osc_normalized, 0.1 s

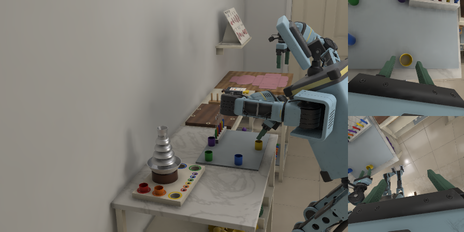R 386 -302 1196, 0 1 -100, 0 -100 -1, 110. L 357 32 891, 48 5 -87, 8 -100 -1, 54. Base. Camera -383 1779 1676, 56 -76 -34, -81 -58 -4

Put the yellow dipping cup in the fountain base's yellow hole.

[0.000, 0.000, 0.000, 0.000, 0.000, 0.000, -1.00, 0.037, -0.004, -0.051, 0.000, 0.000, 0.000, 0.01, 0.000, 0.000, 0.000]
